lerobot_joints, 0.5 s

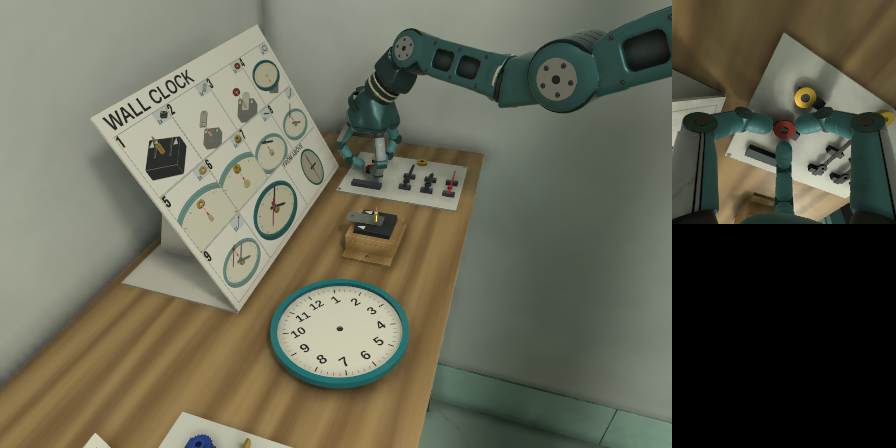R joints -27 51 40 23 -57 144, 606 310 870, 0 0 -100, -55 -84 0, 28, tips 0 -22 136, 19 11 136, -19 11 136. Torso joints 688. Base. Camera -207 576 1354, 79 -19 -58, -24 -97 -2
{"j1.pos": -27.2, "j2.pos": 50.8, "j3.pos": 39.6, "j4.pos": 22.5, "j5.pos": -56.6, "j6.pos": 143.6, "grip.pos": 19, "thumb_x.pos": 0.0, "thumb_y.pos": -22.0, "thumb_z.pos": 136.3, "index_x.pos": 19.1, "index_y.pos": 11.0, "index_z.pos": 136.4, "middle_x.pos": -19.1, "middle_y.pos": 11.0, "middle_z.pos": 136.3, "t1.pos": 687.9, "forward.pos": 0.0, "left.pos": 0.0, "turn_left.pos": 0.0}

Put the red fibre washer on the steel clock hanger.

{"j1.pos": -27.2, "j2.pos": 50.9, "j3.pos": 39.4, "j4.pos": 22.5, "j5.pos": -56.4, "j6.pos": 143.5, "grip.pos": 2, "thumb_x.pos": 0.0, "thumb_y.pos": -13.7, "thumb_z.pos": 136.3, "index_x.pos": 12.3, "index_y.pos": 7.4, "index_z.pos": 136.4, "middle_x.pos": -12.3, "middle_y.pos": 7.4, "middle_z.pos": 136.3, "t1.pos": 687.9, "forward.pos": -0.2, "left.pos": 0.0, "turn_left.pos": 0.0}
